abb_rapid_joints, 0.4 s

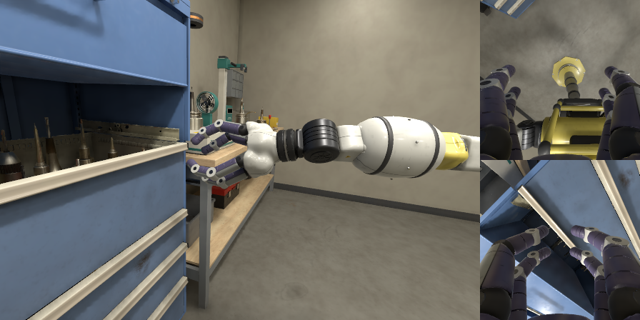R joints 85 30 -85 82 -144 23 90, 1071 -44 160, 80 55 -23, -51 42 -76, 50, tips 30 -38 235, 29 38 235, -29 38 235, -29 -37 234. L joints 146 32 -100 106 -40 98 -17, 440 158 400, 0 0 -100, 0 -100 0, 202, tips 29 117 235, 29 -117 235, -29 -117 235, -29 117 235. Torso joints 461. Camera 484 253 310, 78 -59 -23, -59 -81 5
T_ROB_R: MoveAbsJ [84.6,29.8,-85.0,81.8,-144.4,22.5,89.9], vmax, fine, tool0;
T_ROB_R: g_MoveTo 50.3;
T_ROB_R: Set_thumb [29.6,-38.0,234.7];
T_ROB_R: Set_index [29.5,37.8,234.6];
T_ROB_R: Set_middle [-29.5,37.7,234.5];
T_ROB_R: Set_ring [-29.5,-37.1,234.4];
T_ROB_L: MoveAbsJ [146.2,32.0,-99.6,105.8,-39.5,97.6,-16.8], vmax, fine, tool0;
T_ROB_L: g_MoveTo 201.7;
T_ROB_L: Set_thumb [29.5,116.8,234.6];
T_ROB_L: Set_index [29.5,-116.7,234.6];
T_ROB_L: Set_middle [-29.5,-116.7,234.6];
T_ROB_L: Set_ring [-29.5,116.8,234.5];
Set_torso [460.7];

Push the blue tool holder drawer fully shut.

Stop;
